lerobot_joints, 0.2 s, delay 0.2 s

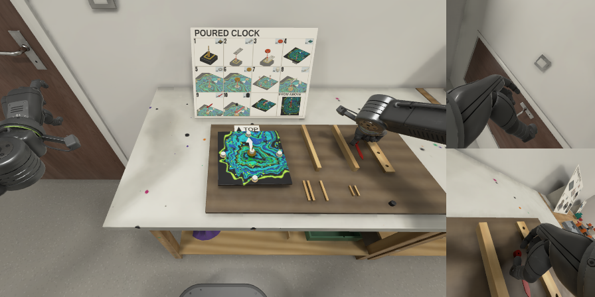R joints 104 60 -128 91 56 -66 100, 558 -444 20, 0 0 -100, 57 -82 0, 10, tips 15 23 90, 15 55 91, 6 37 62, -8 33 55, -18 33 50. L joints 113 95 -124 135 -15 -61 99, 506 405 216, 77 28 -57, -54 -19 -82, 45, tips 13 0 102, 13 -79 103, 5 -37 62, -8 -34 55, -18 -33 51. Torso joints 682. Base. Head 0 50. Camera 130 0 497, 64 0 -77, 0 -100 0
{"right_j1.pos": 104.3, "right_j2.pos": 60.4, "right_j3.pos": -127.5, "right_j4.pos": 91.3, "right_j5.pos": 56.0, "right_j6.pos": -65.8, "right_j7.pos": 100.0, "right_grip.pos": 12, "right_thumb_x.pos": 14.7, "right_thumb_y.pos": 23.3, "right_thumb_z.pos": 90.1, "right_index_x.pos": 14.5, "right_index_y.pos": 55.0, "right_index_z.pos": 91.1, "right_middle_x.pos": 5.6, "right_middle_y.pos": 36.7, "right_middle_z.pos": 62.4, "right_ring_x.pos": -8.2, "right_ring_y.pos": 33.5, "right_ring_z.pos": 55.3, "right_little_x.pos": -18.1, "right_little_y.pos": 32.7, "right_little_z.pos": 49.6, "left_j1.pos": 112.7, "left_j2.pos": 94.8, "left_j3.pos": -123.6, "left_j4.pos": 134.8, "left_j5.pos": -15.2, "left_j6.pos": -61.4, "left_j7.pos": 98.8, "left_grip.pos": 56, "left_thumb_x.pos": 12.9, "left_thumb_y.pos": 0.1, "left_thumb_z.pos": 101.7, "left_index_x.pos": 13.1, "left_index_y.pos": -78.7, "left_index_z.pos": 103.0, "left_middle_x.pos": 5.2, "left_middle_y.pos": -36.6, "left_middle_z.pos": 62.2, "left_ring_x.pos": -8.2, "left_ring_y.pos": -33.9, "left_ring_z.pos": 55.4, "left_little_x.pos": -18.2, "left_little_y.pos": -33.0, "left_little_z.pos": 50.6, "t1.pos": 681.5, "forward.pos": 0.0, "left.pos": 0.0, "turn_left.pos": 0.0, "pan.pos": 0.0, "tilt.pos": 50.0}

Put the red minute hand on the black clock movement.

{"right_j1.pos": 101.4, "right_j2.pos": 60.8, "right_j3.pos": -124.8, "right_j4.pos": 90.9, "right_j5.pos": 54.7, "right_j6.pos": -66.1, "right_j7.pos": 100.1, "right_grip.pos": 13, "right_thumb_x.pos": 14.7, "right_thumb_y.pos": 23.3, "right_thumb_z.pos": 90.1, "right_index_x.pos": 14.9, "right_index_y.pos": 54.7, "right_index_z.pos": 90.8, "right_middle_x.pos": 5.6, "right_middle_y.pos": 36.8, "right_middle_z.pos": 61.8, "right_ring_x.pos": -8.2, "right_ring_y.pos": 33.5, "right_ring_z.pos": 54.5, "right_little_x.pos": -17.8, "right_little_y.pos": 32.7, "right_little_z.pos": 48.9, "left_j1.pos": 112.7, "left_j2.pos": 94.8, "left_j3.pos": -123.6, "left_j4.pos": 134.9, "left_j5.pos": -15.1, "left_j6.pos": -61.3, "left_j7.pos": 98.7, "left_grip.pos": 56, "left_thumb_x.pos": 13.5, "left_thumb_y.pos": -0.7, "left_thumb_z.pos": 101.8, "left_index_x.pos": 13.2, "left_index_y.pos": -78.7, "left_index_z.pos": 102.9, "left_middle_x.pos": 5.2, "left_middle_y.pos": -36.4, "left_middle_z.pos": 62.8, "left_ring_x.pos": -8.3, "left_ring_y.pos": -33.7, "left_ring_z.pos": 55.7, "left_little_x.pos": -18.0, "left_little_y.pos": -32.7, "left_little_z.pos": 50.3, "t1.pos": 681.0, "forward.pos": 0.0, "left.pos": -0.1, "turn_left.pos": 0.0, "pan.pos": 0.0, "tilt.pos": 50.0}
